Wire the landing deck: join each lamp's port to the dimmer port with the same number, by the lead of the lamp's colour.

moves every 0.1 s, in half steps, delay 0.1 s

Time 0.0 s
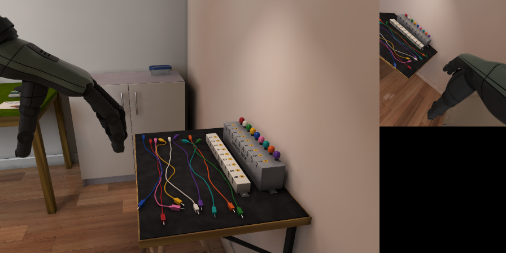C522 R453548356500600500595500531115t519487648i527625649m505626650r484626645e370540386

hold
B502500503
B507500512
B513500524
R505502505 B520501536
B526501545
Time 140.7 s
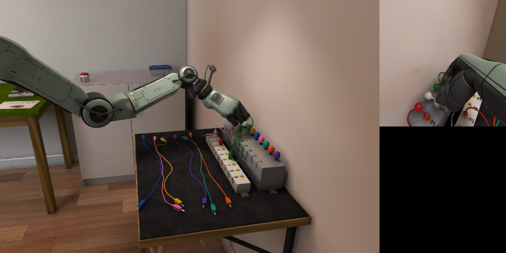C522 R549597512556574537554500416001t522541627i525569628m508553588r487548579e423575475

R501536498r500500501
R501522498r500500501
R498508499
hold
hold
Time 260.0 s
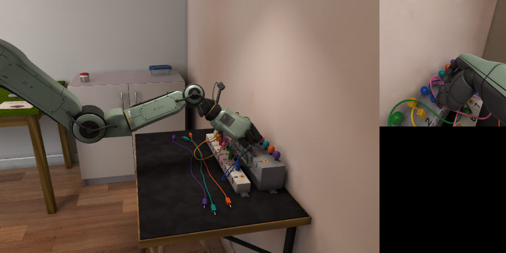C522 R555605482557574536554499416000t522542628i525568631m508554575r486552566e422581461

Rt501512494i502487493m500500501r500500501
Rt502514493i503485491
Rt502517492i504484490
Rt502519491i504482489
Rt503521489i505480487
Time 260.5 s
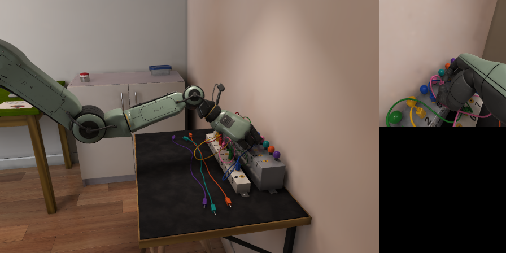C522 R555606482557574536554499416000t522542628i524568631m508554575r486552567e422582461

Rt503522488i505479486
hold
hold
hold
hold
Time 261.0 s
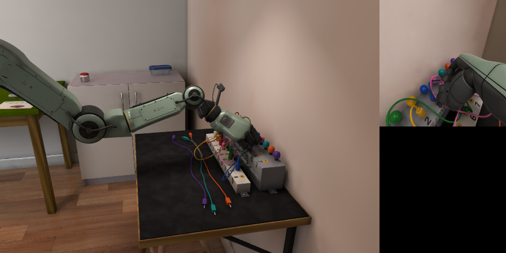C522 R555607482557574536554499416000t522542628i524568631m508554576r486552567e422582461

hold
hold
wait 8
R502506501
R500512500
R500520500
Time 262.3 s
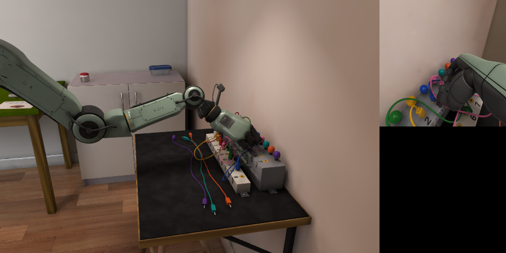C522 R555607482557574536554499416000t522542628i524568631m508554576r486552567e422582461

R502526501
R502528501
R500530500
R500534500
R500536500
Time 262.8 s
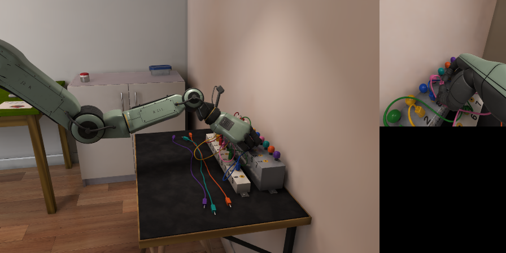C522 R555608482558573536554498416000t522542628i524568631m508554576r486552567e422582461

R502536501
hold
hold
R502516501t502519490i504481488m500500501r500499501
R500500500t501510496i502491494m500499506r500498505
R502498501t500498500i500504499m499501509r500500508
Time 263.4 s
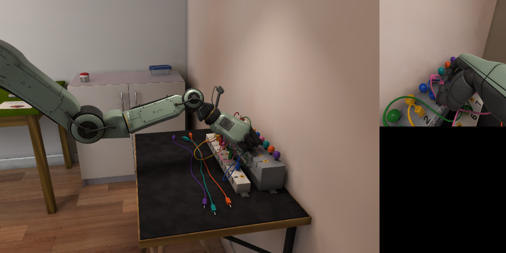C522 R555608482557574536554498416000t523542628i525568631m508554576r486552568e422582461

R502498501t500494501i499509500m499499511r500498510
Rt499493501i498510500m500498506r500498508
R499498498t500494501m500499505
R489494493t500498500i499504500
R477486486
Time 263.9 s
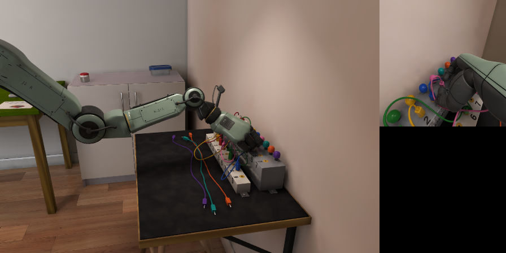C522 R555608482557574536554499416010t522536629i523577630m508552588r486548580e422582461

R470468482t500501500i500499500
R468452481
R467448485498494499500i500498500
R467452491498488499500
R467464501498480501500
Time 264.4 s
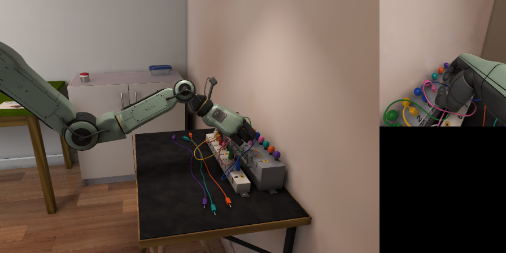C522 R547598478557574536556498417010t522536629i523578630m508553589r486548580e416587458

R464476511498470501500
R461484514496464501500
R462488517496462499500
R462488519496462499500
R464488519496462501500
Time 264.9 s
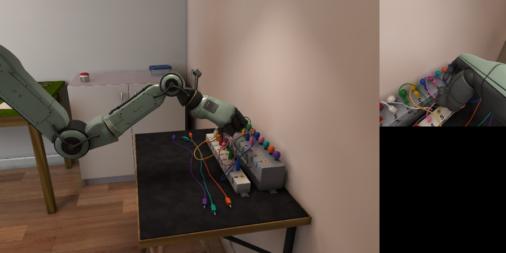C522 R536592481545576548576496436010t523536629i523577631m508553589r486548580e410592453

R464490519496462501500
R464488517496462501500
R462488519496462501500
R462488519496462501500
R464490519498462501500
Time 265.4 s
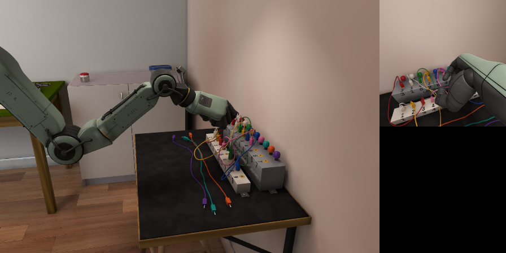C522 R524588487526578557594493467010t523536629i523577631m508553589r486548580e408594449

R466490520497462503500
R464488519495462503500
R463488521496462501500
R465490522496462501500
R469494525496462501500
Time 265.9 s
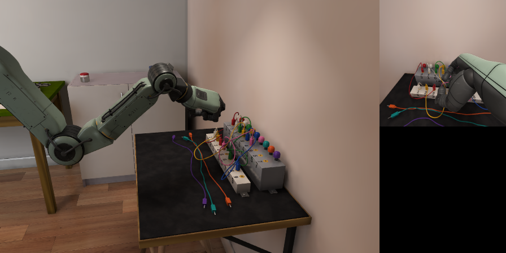C522 R512585493502581558600493507010t523536629i523577631m508553589r486548580e411592446

R474504528497464503500
R477512533497464503500
R481520538496464501500
R487530542496464501500
R493540548496466501500
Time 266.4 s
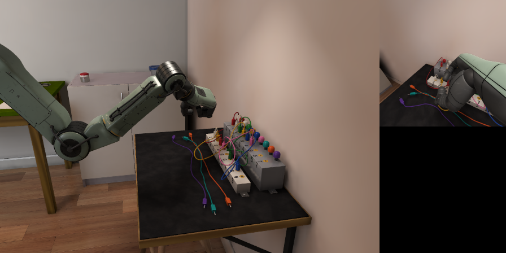C522 R505588501483584552592495538010t523536629i523577631m508553589r486548580e415589447

R499550551496466501500
R505558557496468501500
R509566560496470501500
R509564558498472499500
R508560554498474499500
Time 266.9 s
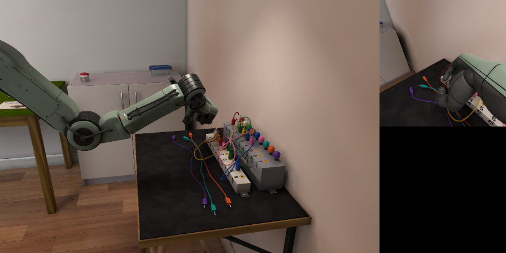C522 R504604517466585539573498568010t523536629i523577631m508553589r486548580e425581455

R508554546496476499500
R508546539497480497500
R507540535499484498500
R507538535498486499500
R504526522498490499500
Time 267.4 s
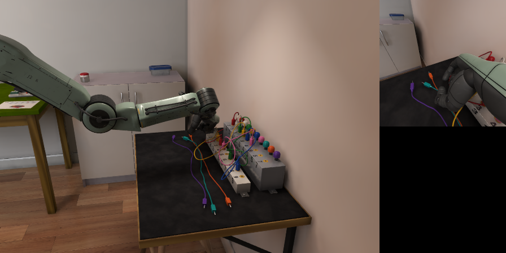C522 R506617528459586530558500581010t523536629i523577631m508553589r486548580e432571461

R502510509
hold
hold
R493506504500514500500
R485510510500528500500
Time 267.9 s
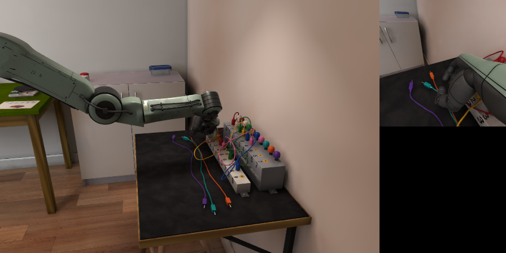C522 R506620530458586527555500584010t523536629i523577631m508553589r486548580e435567463

R477512515500532500500
R477510515500534500500
R477514515500536500500
R475516514500534500500
R477514515500532500500
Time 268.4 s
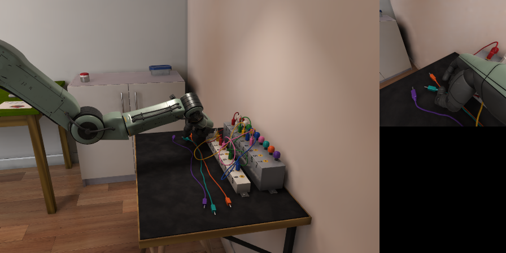C522 R501624535469587540579500561010t523536629i523577631m508553589r486548580e415587462

R479514515500530500500
R485516510500522500500
R490520506500510500500
R495522503
R498522501500500500500
